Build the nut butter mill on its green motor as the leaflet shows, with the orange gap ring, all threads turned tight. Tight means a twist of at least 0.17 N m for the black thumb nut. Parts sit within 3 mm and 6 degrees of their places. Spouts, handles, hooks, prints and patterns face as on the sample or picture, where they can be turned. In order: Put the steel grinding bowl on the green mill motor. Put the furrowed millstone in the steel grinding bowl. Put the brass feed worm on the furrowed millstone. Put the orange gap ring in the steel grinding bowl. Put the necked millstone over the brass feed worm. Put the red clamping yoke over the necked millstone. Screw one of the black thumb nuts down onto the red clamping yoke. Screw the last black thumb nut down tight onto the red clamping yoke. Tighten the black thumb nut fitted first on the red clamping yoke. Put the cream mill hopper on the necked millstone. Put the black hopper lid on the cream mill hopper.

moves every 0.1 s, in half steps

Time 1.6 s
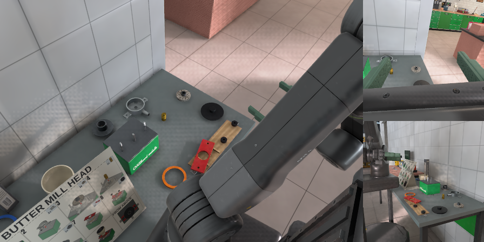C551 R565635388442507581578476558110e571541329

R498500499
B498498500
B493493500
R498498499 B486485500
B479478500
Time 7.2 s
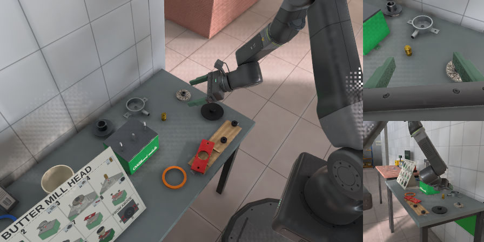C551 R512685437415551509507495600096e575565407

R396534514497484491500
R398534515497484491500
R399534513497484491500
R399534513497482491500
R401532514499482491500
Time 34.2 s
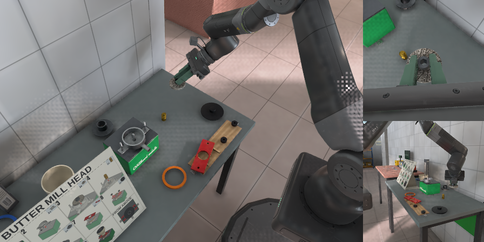C551 R501677445427566481475500597018e567564402

R450464410500496500500
R448474407499494502500
R447478405499494502500
R447480405500494500500
R447478405
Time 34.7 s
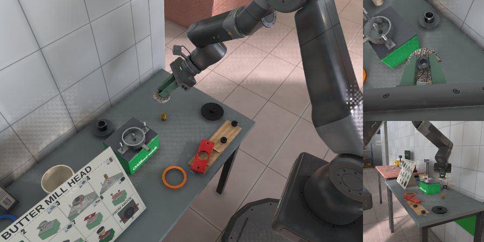C551 R487671421428566478471500596018e560555388

R447480405500496500500
R447480405500494500500
R447480405500494500500
R449482405499496502500
R453498413499496502500
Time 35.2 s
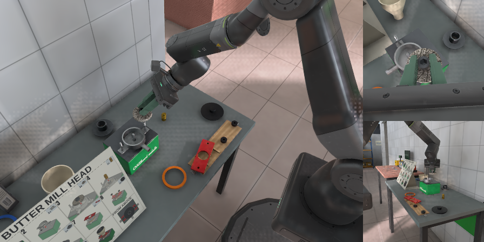C551 R472666396429566475467500594018e554550373

R459514426500494500500
R474530451
R490532478
R501522496
hold
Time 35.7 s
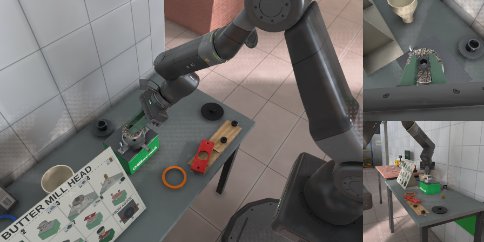C551 R466672385430566473465500593018e547553369

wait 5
R502498501
hold
hold
hold
R503512499
R503522499
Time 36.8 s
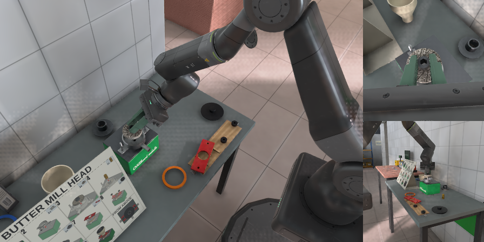C551 R466673385430566473464500593018e547554370

R502524501
R502518501
R503514499
R503514499
R503514499
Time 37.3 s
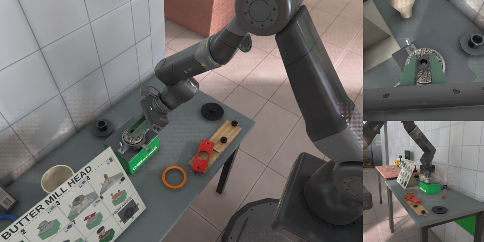C551 R466679385430566473464500593018e544558372

R502516501
R502516501
R503514499
R503514499
R503514499
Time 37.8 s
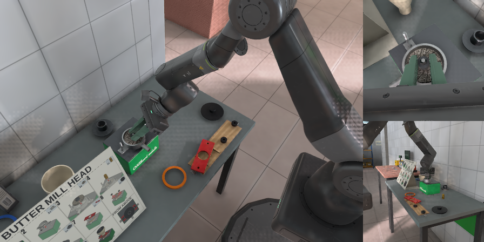C551 R466684385430566473464500593018e542561374

hold
hold
hold
R500498500
hold
hold
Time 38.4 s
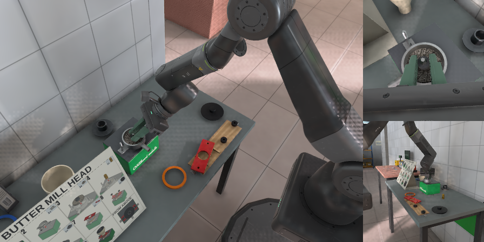C551 R466684385430566473464500593018e542561374

hold
hold
hold
hold
hold
R503498499500500500513
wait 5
R508480503
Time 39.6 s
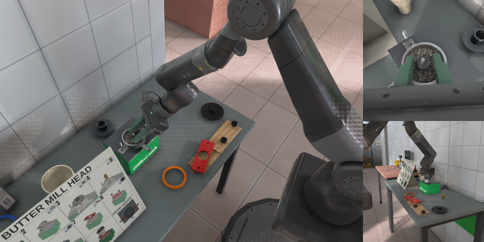C551 R467684385430566473464500593031e542561374

R520462511500502500517
R538452531502504501500
R552460553500508500500
R558488574500510500500
R558520585499510502500
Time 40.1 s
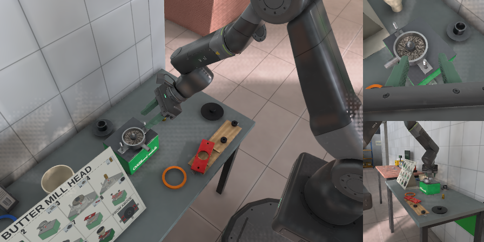C551 R478677398428566478470500595048e551554377

R557540588500508500500
R557540588500510500500
R556540586500510500500
R556542586500510500500
R548550577502508501500
